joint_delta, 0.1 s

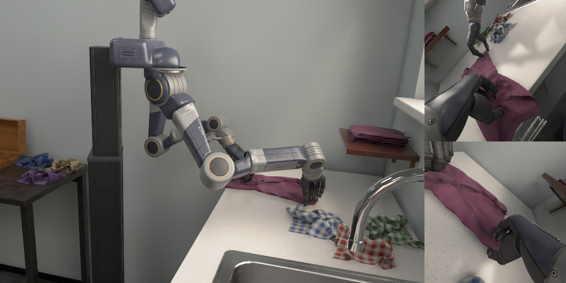R joints 44 47 -54 63 73 -71 -63, 577 -228 927, 6 7 -100, 51 86 10, 24, tips 15 25 124, 21 64 126, 4 64 125, -13 65 122, -28 68 109. L joints -2 2 -30 109 9 -72 -12, 386 -26 929, 5 -4 -100, -71 70 -6, 36, tips 15 -22 124, 21 -74 125, 4 -73 125, -12 -68 122, -27 -70 109. Torso joints 681. Base. Camera 12 -1367 1442, 18 95 -25, 98 -18 5

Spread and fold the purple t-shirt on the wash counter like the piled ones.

R495501501493503500494491t500505500i500494500m500495500r500495500l500495500 L500501500496500498500499t500499500i500501500m500500500r500500500l500500500 B500500500
